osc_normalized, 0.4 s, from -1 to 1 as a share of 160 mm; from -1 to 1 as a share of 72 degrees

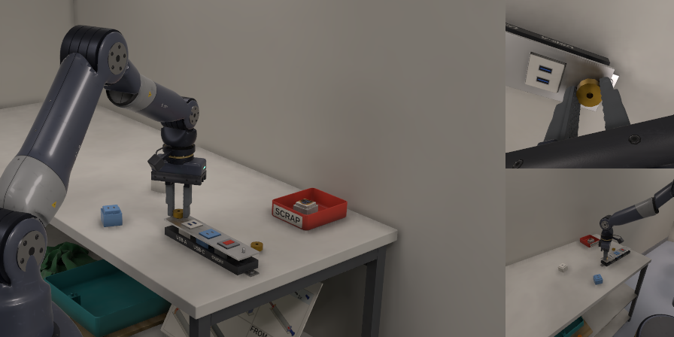R 542 268 55, 0 0 -100, -67 74 0, 24. Base. Camera -328 -1209 772, 55 76 -34, 82 -58 3

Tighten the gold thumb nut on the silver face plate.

[-0.002, 0.001, -0.001, 0.000, 0.001, 0.405, 0.29, 0.000, 0.000, 0.000]
